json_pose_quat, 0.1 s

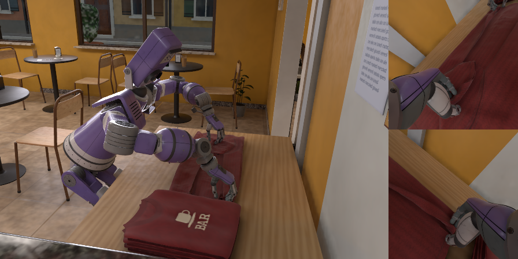R 540 -274 24, -5 -1 -100, 99 10 -5, 27, tips 15 26 124, 20 68 125, 4 68 125, -13 68 122. L 440 233 31, -10 5 -99, -91 40 12, 27, tips 15 -26 124, 21 -67 125, 4 -68 125, -12 -68 122. Base. Camera 608 -1317 698, -16 92 -36, 98 18 3
{"right": {"position": [0.540, -0.274, 0.024], "rotation": [0.018, -0.671, -0.741, 0.020], "gripper": 0.027, "thumb": [0.015, 0.026, 0.124], "index": [0.020, 0.068, 0.125], "middle": [0.004, 0.068, 0.125], "ring": [-0.013, 0.068, 0.122]}, "left": {"position": [0.440, 0.233, 0.031], "rotation": [0.030, 0.548, -0.835, -0.050], "gripper": 0.027, "thumb": [0.015, -0.026, 0.124], "index": [0.021, -0.067, 0.125], "middle": [0.004, -0.068, 0.125], "ring": [-0.012, -0.068, 0.122]}, "base": [0.000, 0.000, 0.000]}

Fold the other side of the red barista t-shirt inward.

{"right": {"position": [0.530, -0.274, 0.024], "rotation": [0.020, -0.671, -0.741, 0.023], "middle": [0.004, 0.068, 0.126]}, "left": {"position": [0.427, 0.236, 0.031], "rotation": [0.041, 0.528, -0.846, -0.065], "gripper": 0.026}}
